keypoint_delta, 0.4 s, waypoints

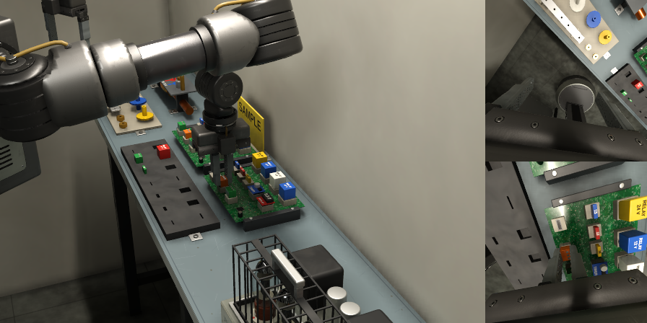R -55 717 1250, 0 100 0, 93 0 36, 15. L -431 534 1611, 0 100 0, 79 0 -61, 110. Base. Camera 1619, -1 48 88, 100 2 0

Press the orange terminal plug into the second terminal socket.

R499498500486500493514500504 L500499500 B500500500
